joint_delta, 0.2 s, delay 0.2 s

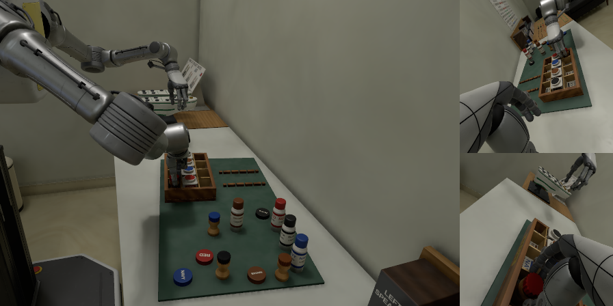R joints 50 57 -90 118 41 -28 16, 487 -114 80, 3 2 -100, 29 96 3, 38, tips 14 22 134, 26 77 135, 7 75 135, -11 45 62. L joints 24 56 -20 110 84 -75 -34, 573 310 211, 0 0 -100, -34 94 0, 60, tips 12 -13 134, 26 -89 136, 7 -89 135, -11 -44 71. Torso joints 818. Base. Camera 310 -1050 636, 33 84 -43, 94 -34 7

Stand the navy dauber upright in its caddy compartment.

R551558481532569523467514t499495500i499508500m500509500r500498508 L500500500500500500500501t500500500i500500500m500500500r500500500 B500500500
